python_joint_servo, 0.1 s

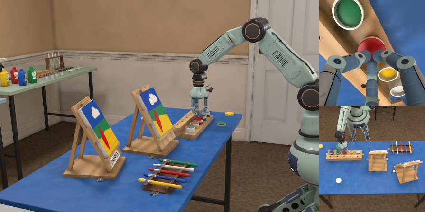R joints 28 29 90 6 52 -136, 459 -251 75, 0 0 -100, -26 96 0, 5, tips 0 -10 147, 9 5 146, -9 5 146. Torso joints 177. Base. Camera 427 1634 608, 12 -96 -25, -99 -12 -1
arm.servo_j([0.485, 0.503, 1.569, 0.104, 0.905, -2.380])
arm.gripper.move(0.005)
arm.move_thumb(0.000, -0.010, 0.147)
arm.move_index(0.009, 0.005, 0.146)
arm.move_middle(-0.009, 0.005, 0.146)
torso.move(0.177)
base.move(0.000, 0.000, 0.000)

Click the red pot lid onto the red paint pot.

arm.servo_j([0.481, 0.519, 1.580, 0.105, 0.879, -2.380])
arm.move_middle(-0.010, 0.006, 0.146)
